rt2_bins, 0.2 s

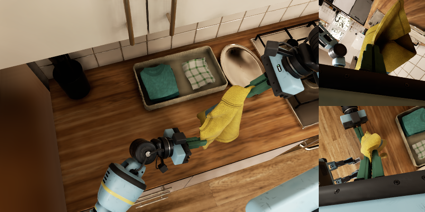R 492 -1 1371, 9 52 -85, 99 -17 0, 4. L 452 107 1149, -4 -95 -31, 94 7 -34, 2. Base. Camera 265 317 1944, 40 -13 -91, -29 -96 1

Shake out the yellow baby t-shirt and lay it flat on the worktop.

0 128 116 124 128 128 131 251 131 139 136 151 124 124 255 128 128 128
